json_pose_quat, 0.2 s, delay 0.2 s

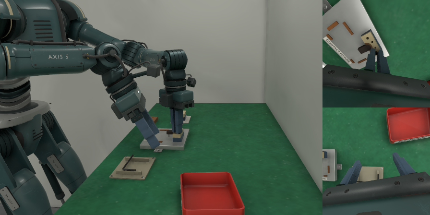R 500 -263 107, 47 10 -88, 21 -98 0, 80. L 522 -37 53, 1 0 -100, 74 -68 1, 7. Base. Camera 654 -930 336, -19 95 -23, 98 19 -4
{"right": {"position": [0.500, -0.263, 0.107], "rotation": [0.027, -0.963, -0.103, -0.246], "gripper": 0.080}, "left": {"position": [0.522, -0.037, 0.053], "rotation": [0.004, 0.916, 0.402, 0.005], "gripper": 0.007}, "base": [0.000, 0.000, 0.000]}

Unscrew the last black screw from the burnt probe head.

{"right": {"position": [0.499, -0.263, 0.107]}, "left": {"position": [0.521, -0.037, 0.053], "rotation": [0.005, 0.661, 0.751, 0.002], "gripper": 0.000}}
